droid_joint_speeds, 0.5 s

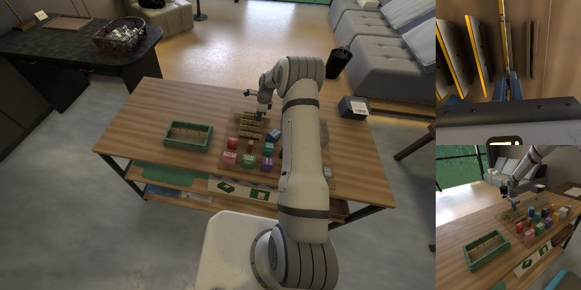R joints -7 59 74 0 47 -83, 715 76 41, 0 0 -100, 100 -1 0, 5. Torso joints 549. Base. Camera -5 164 770, 56 11 -82, 19 -98 0

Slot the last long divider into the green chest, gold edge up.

[-0.01, -0.07, 0.02, 0.00, 0.05, 0.03, 1.00, 0.000, 0.000, 0.000, 0.000]
